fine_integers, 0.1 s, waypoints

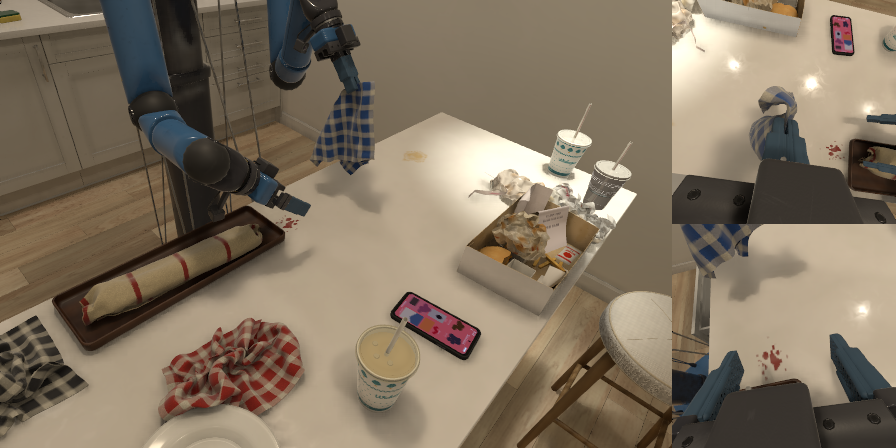R 502 -143 1029, 5 76 -64, 100 -7 0, 94. L 467 78 1204, 64 -1 -76, 0 -100 1, 2. Base. Camera 1043 -650 1560, -49 61 -63, 73 67 9
50223,-14268,102938,-17669,-16546,-8257,9400,46699,7821,120432,29414,-5,10732,238,0,0,0

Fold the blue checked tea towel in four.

50136,-14228,102871,-17740,-16554,-8302,9400,46777,7752,120403,29493,-48,10697,365,-1,-79,0
